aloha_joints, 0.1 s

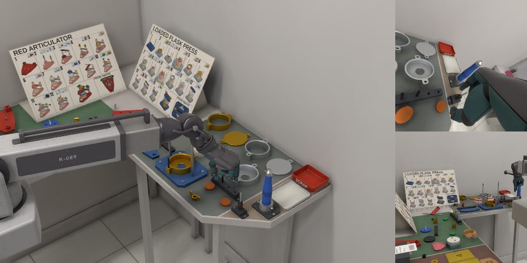R joints 11 86 84 -21 -55 38, 695 -173 955, 1 0 -100, 75 -67 0, 24, tips 15 18 122, 15 77 123, 6 36 87, -9 31 78, -18 32 70. Torso joints 695. Base. Camera -88 -1186 2029, 45 68 -57, 83 -56 -1
[0.200, 1.500, 0.084, -0.374, -0.955, 0.663, 0.26, 0.015, 0.018, 0.122, 0.015, 0.077, 0.123, 0.006, 0.036, 0.087, -0.009, 0.031, 0.078, -0.018, 0.032, 0.070, 0.695, 0.000, 0.000, 0.000]

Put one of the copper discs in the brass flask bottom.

[0.198, 1.407, 0.090, -0.406, -0.868, 0.712, 0.25, 0.015, 0.018, 0.122, 0.015, 0.078, 0.123, 0.006, 0.036, 0.087, -0.009, 0.031, 0.077, -0.017, 0.033, 0.071, 0.695, 0.000, 0.000, 0.000]
